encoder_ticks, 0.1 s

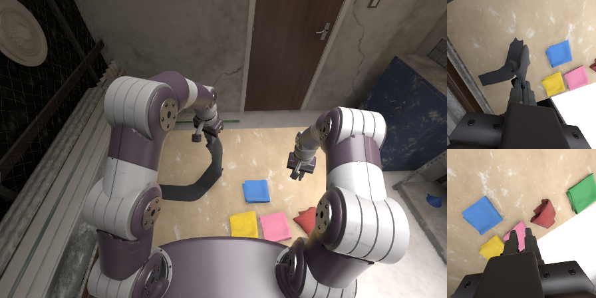R joints 14 17 51 81 -15 32 20, 423 -309 1081, -2 -14 -99, -36 -92 13, 16. L joints -17 33 3 94 0 43 -14, 510 47 1215, 13 -5 -99, -51 -86 -3, 5. Torso joints 913. Base. Head 0 52. Camera 18 -1 1783, 62 0 -79, 0 -100 0
2204,2244,2623,2970,1875,2406,2280,16,1851,2419,2077,3115,2053,2535,1891,5,913,0,0,2048,2048,2639

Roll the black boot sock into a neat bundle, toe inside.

2204,2243,2623,2970,1875,2406,2279,16,1846,2435,2077,3095,2056,2525,1819,7,913,0,0,2048,2047,2639
